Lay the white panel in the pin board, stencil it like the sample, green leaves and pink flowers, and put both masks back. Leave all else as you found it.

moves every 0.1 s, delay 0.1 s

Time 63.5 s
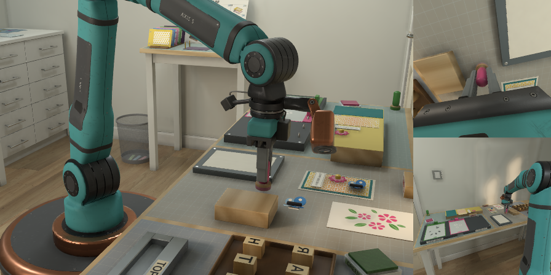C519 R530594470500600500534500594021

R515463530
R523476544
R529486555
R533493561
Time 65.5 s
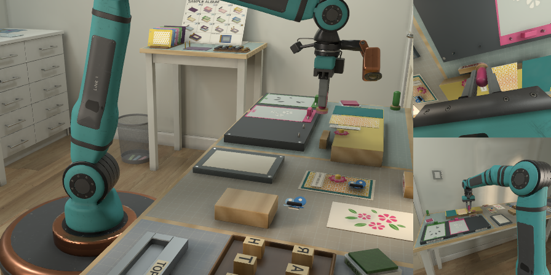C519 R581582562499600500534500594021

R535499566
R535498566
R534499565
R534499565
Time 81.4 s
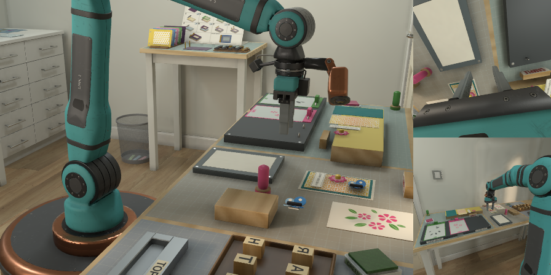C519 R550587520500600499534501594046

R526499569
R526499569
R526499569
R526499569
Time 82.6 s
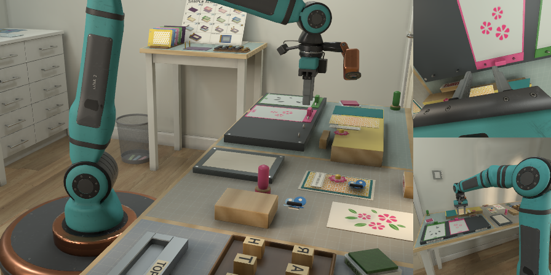C519 R574587582500600500533500594046

R510527526
R504528513
R501523505
R499514502500500500500
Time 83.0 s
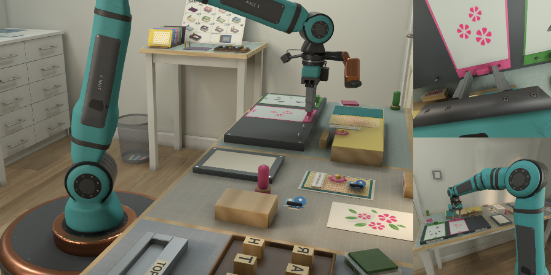C519 R578597591500600500533500594046

R499507501
hold
hold
R499499500500500500475
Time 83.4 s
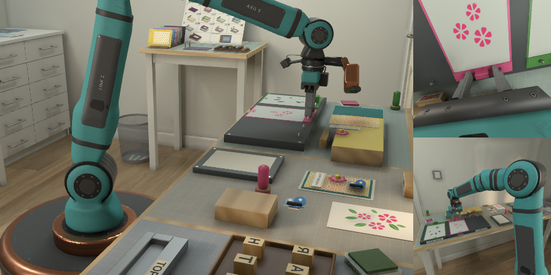C519 R578599591500600500533500594046

hold
hold
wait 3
R499490501500500500490
R499482500
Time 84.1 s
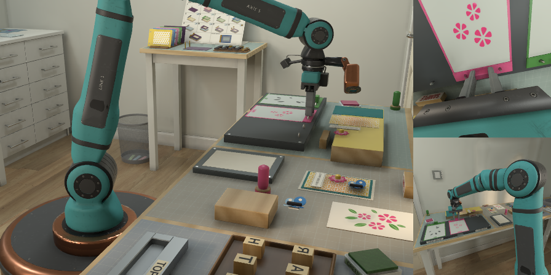C519 R578599591500600500533500594027

R497476495
R493476486
R487482469
R482489453
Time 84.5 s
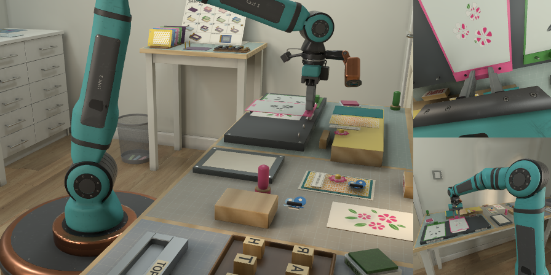C519 R577592588500600500533500594027

R477495440
R475498433
R474499432
R475500435
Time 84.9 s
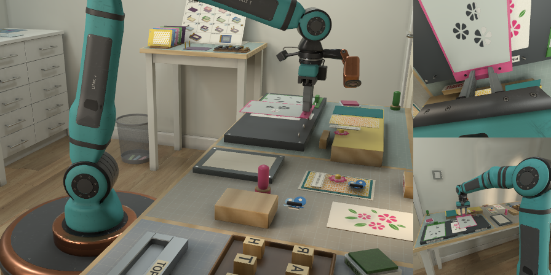C519 R571591572500600501533499594027

R480507449
R485513464
R491517480
R495517491
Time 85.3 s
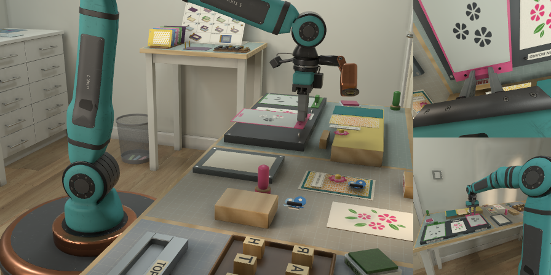C519 R565593555500600501533499594027

R498514497
R499511500
R499507501
hold
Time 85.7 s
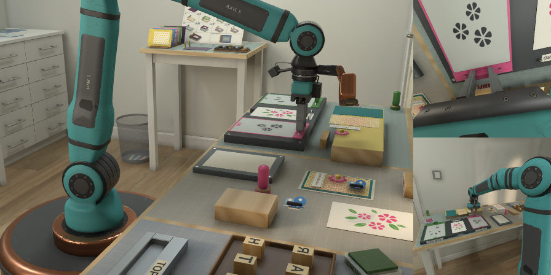C519 R564598552500600500533500594027

hold
hold
R499500500500500500519
hold
hold
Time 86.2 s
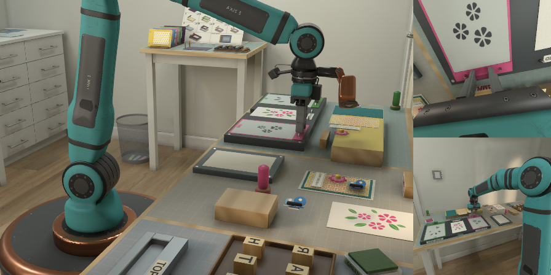C519 R564599552500600500533500594033

hold
R499495501
R499489501
R498480501500500500540
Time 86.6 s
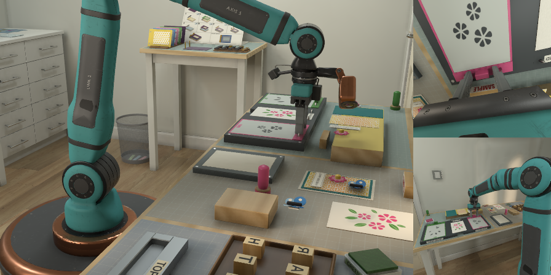C519 R564598552500600500533500594046

R497471502500500500540
R492466506500500499540
R485466513500500499532
R476468521
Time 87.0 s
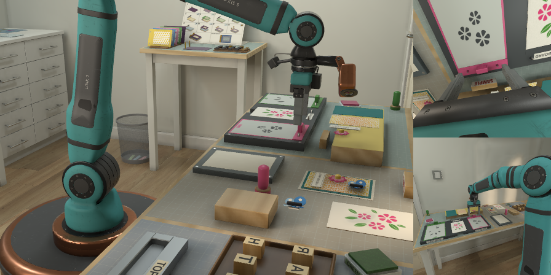C519 R563590553500600500533500594086

R468468528
R467470529
R470474526
R477481520
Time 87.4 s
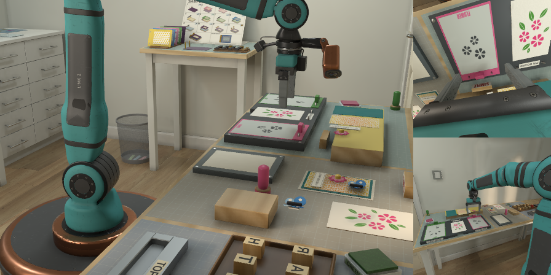C519 R552580562501600500533500594110

R485487514
R490492508
hold
R497498502
